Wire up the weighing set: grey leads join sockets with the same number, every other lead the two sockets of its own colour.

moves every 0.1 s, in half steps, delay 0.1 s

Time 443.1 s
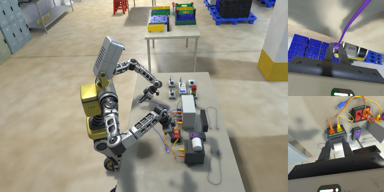C537 R527746470532594509502490599034e451714428 L472788607428568483524501403016e459724657

L496462418499456504500e490490511
L496470431499470504500
L496478450499484502500
L496488473
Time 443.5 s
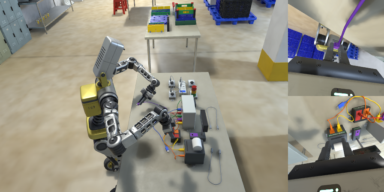C537 R527746470532594509502490599034e451714428 L471781590435566463551501414016e457722658

hold
hold
hold
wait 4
B500500497
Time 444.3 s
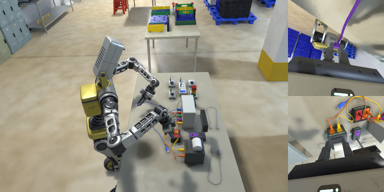C537 R527746470532594509502490599034e451714428 L470779587436566461553501415016e458722658

B501500486
B502500471
R499500497 B503500456
B504500444
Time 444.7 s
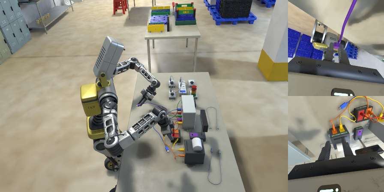C537 R524746465532594507506490599034e446714426 L472779584435566463550501413016e463722656

R499500497 L501500498 B505500434
B505500429
B505500428
B505499431
